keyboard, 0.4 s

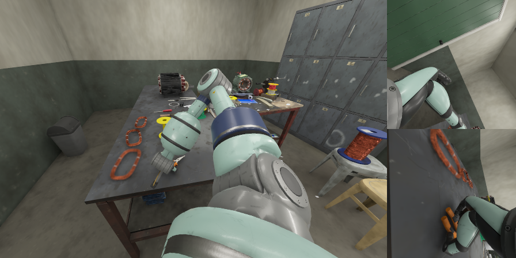R -109 501 471, 40 82 41, -72 0 70, 23, tips 16 21 107, 17 73 107, 6 44 71, -10 41 63. L -408 208 39, 7 -17 98, 99 -10 -9, 96, tips 15 12 123, 21 -106 124, 4 -106 125, -13 -107 122. Camera 501, 1 51 86, 100 -1 0

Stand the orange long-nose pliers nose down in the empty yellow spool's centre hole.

R> a6 r51 w12 k2 e3 j7 x15 thumb -1 -10 4 index -1 8 5 middle 0 0 -4 ring 0 0 -3
